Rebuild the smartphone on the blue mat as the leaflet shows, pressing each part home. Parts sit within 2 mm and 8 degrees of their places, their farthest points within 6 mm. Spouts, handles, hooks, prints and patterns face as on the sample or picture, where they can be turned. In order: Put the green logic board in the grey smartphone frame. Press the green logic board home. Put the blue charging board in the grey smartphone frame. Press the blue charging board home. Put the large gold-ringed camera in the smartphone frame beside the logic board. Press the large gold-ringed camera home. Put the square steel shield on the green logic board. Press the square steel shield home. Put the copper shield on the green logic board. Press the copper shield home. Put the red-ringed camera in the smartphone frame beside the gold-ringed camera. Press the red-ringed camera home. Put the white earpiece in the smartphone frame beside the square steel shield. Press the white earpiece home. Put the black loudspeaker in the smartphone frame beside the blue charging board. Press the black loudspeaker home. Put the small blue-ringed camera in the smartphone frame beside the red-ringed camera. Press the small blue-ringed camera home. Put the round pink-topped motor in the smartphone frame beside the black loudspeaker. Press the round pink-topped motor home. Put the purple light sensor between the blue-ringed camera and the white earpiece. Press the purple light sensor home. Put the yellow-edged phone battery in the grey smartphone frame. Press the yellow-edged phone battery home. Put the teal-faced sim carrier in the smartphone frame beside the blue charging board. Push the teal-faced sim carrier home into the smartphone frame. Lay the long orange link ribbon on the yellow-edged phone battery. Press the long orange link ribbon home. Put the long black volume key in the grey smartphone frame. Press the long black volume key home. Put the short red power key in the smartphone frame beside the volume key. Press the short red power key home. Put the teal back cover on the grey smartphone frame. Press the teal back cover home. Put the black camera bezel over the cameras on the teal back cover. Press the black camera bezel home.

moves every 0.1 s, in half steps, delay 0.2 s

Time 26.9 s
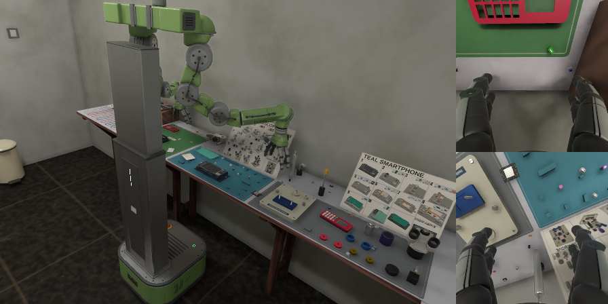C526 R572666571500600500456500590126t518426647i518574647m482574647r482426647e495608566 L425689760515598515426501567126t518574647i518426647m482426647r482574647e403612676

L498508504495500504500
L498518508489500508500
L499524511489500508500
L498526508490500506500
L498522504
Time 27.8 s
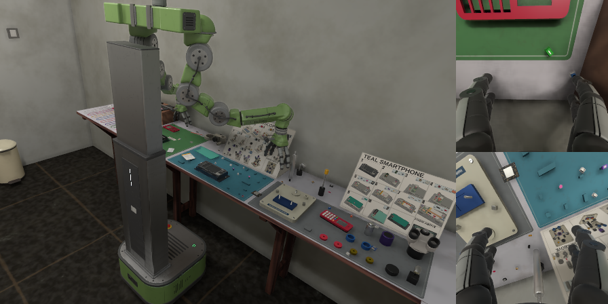C526 R572666571500600500456500590126t518426647i518574647m482574647r482426647e495608566 L425696762509599507426502567126t518574647i518426647m482426647r482574647e406604687

hold
hold
L499502497
hold
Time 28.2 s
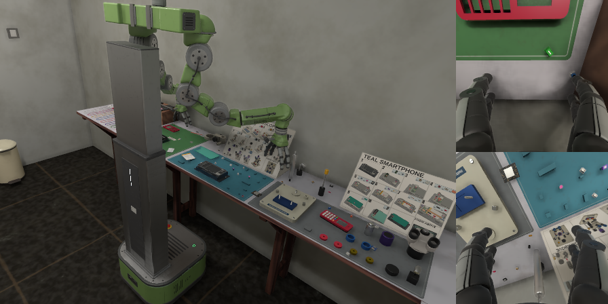C526 R572666571500600500456500590126t518426647i518574647m482574647r482426647e495608566 L425696762509599507426502567126t518574647i518426647m482426647r482574647e406604687

L497502496
hold
hold
hold
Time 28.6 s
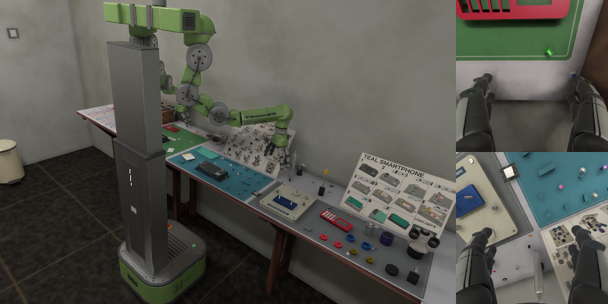C526 R572666571500600500456500590126t518426647i518574647m482574647r482426647e495608566 L425696762509599508426502567126t518575646i518426647m482426647r482574647e406604687

hold
Lt500499501
Lt500498501
hold
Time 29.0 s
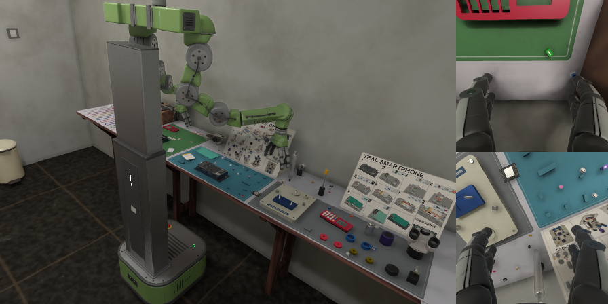C526 R572666571500600500456500590126t518426647i518574647m482574647r482426647e495608566 L425696762509599508426501567126t518575646i518426647m482426647r482574647e406604687

L501500494
L503500490
L504500488
L503498490
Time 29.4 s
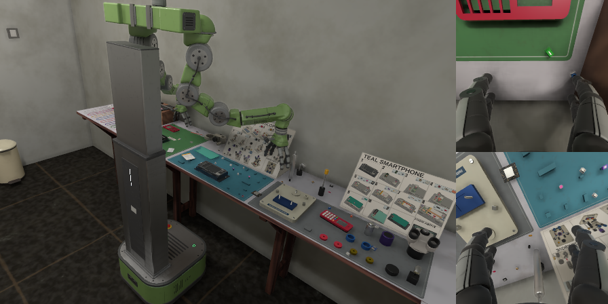C526 R572666571500600500456500590126t518426647i518574647m482574647r482426647e495608566 L425696762509599508426501567126t518574647i518426647m482426647r482574647e406604687

L502500492
Lt500498500
hold
hold
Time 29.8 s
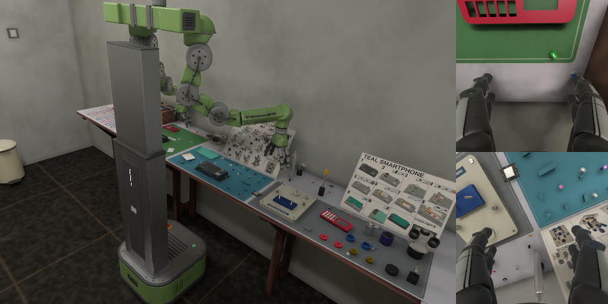C526 R572666571500600500456500590126t518426647i518574647m482574647r482426647e495608566 L425696760509599508426501567126t518574647i518426647m482426647r482574647e406606685

hold
Lt500499501
hold
hold
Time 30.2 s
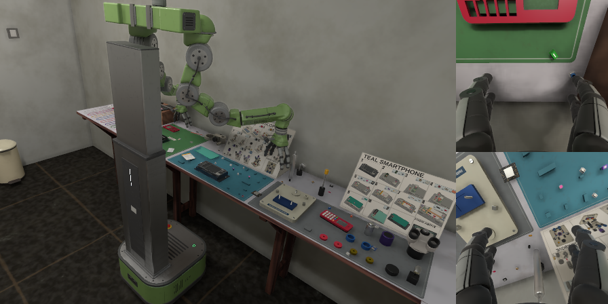C526 R572666571500600500456500590126t518426647i518574647m482574647r482426647e495608566 L425697760509599508426501567126t518573646i518426647m482426647r482574647e406606685

Lt500501500
hold
L499496497
L499492497
L497490496
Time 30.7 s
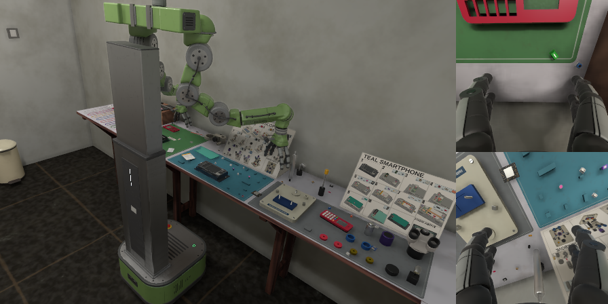C526 R572666571500600500456500590126t518426647i518574647m482574647r482426647e495608566 L426697760509599507426502567126t518574647i518426647m482426647r482574647e406606685

L493492492
L492496489
L494500490
L497504496
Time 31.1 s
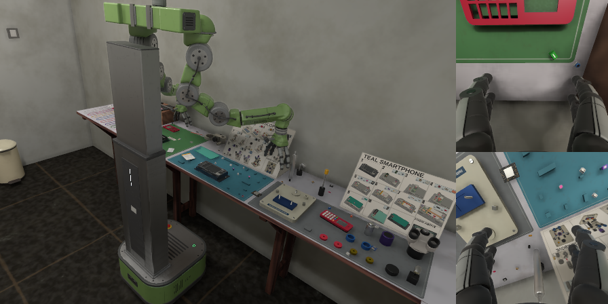C526 R572666571500600500456500590126t518426647i518574647m482574647r482426647e495608566 L425695760509599507426502567126t518574647i518426647m482426647r482574647e405607683

L498504499
L501504498
L503502495
L507500490
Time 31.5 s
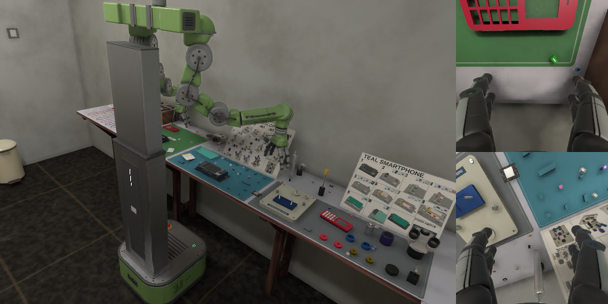C526 R572666571500600500456500590126t518426647i518574647m482574647r482426647e495608566 L424696759509599507426502567126t518574647i518426647m482426647r482574647e405608683

L513498484
L517496480
L518498478
L519498481
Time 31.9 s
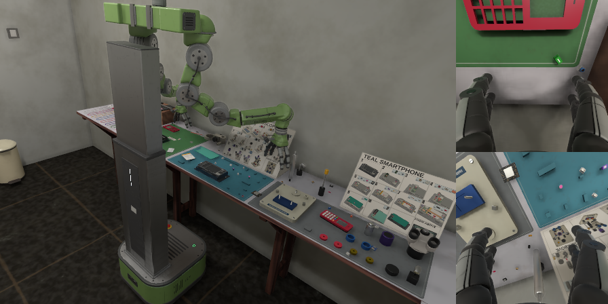C526 R572666571500600500456500590126t518426647i518574647m482574647r482426647e495608566 L426697757509599507426502567126t518574647i518426647m482426647r482574647e406609681

L517498484
L514498487
hold
hold
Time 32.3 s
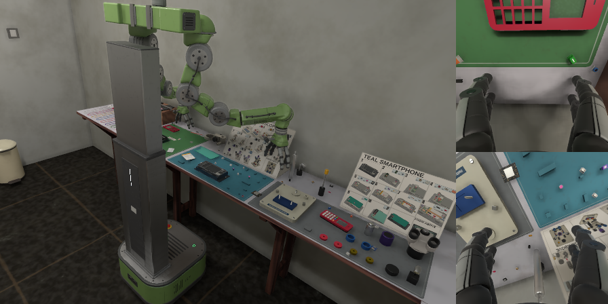C526 R572666571500600500456500590126t518426647i518574647m482574647r482426647e495608566 L430696754509599508426502567126t518574647i518426647m482426647r482574647e407611677

hold
L491488500
L483480502
L468480505
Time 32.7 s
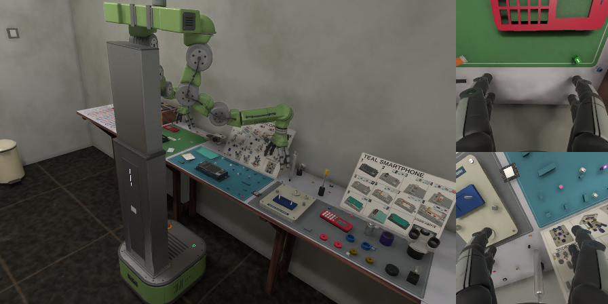C526 R572666571500600500456500590126t518426647i518574647m482574647r482426647e495608566 L431696753509599507426502567126t518574647i518426647m482426647r482574647e407612676

L460490508
L462500507
L470508505
L483510502
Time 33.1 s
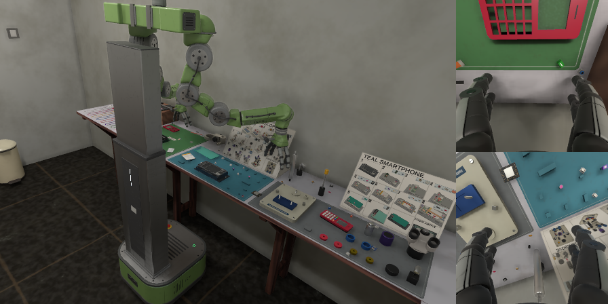C526 R572666571500600500456500590126t518426647i518574647m482574647r482426647e495608566 L425693754509599508426502567126t518574647i518426647m482426647r482574647e405612676

L493508501
L498506499
L499506497
hold
